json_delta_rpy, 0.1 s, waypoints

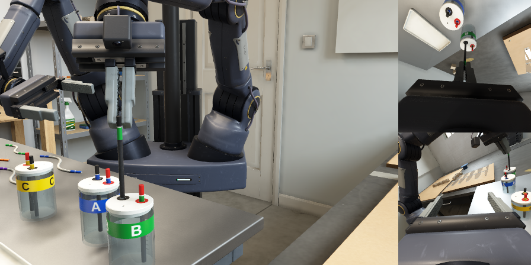R 419 -133 992, 22 97 -9, 91 -24 -34, 110. L 688 49 1002, 49 9 -87, -18 98 0, 4. Camera 1102 178 1067, -98 -8 -19, -8 100 0

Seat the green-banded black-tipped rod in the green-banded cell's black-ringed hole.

{"right": {"position": {"x": -0.1, "y": -0.6, "z": -0.1}, "rotation": {"roll": -0.2, "pitch": -0.3, "yaw": 0.1}}, "left": {"position": {"x": 0.0, "y": -0.4, "z": -3.9}, "grip": 0.00}}
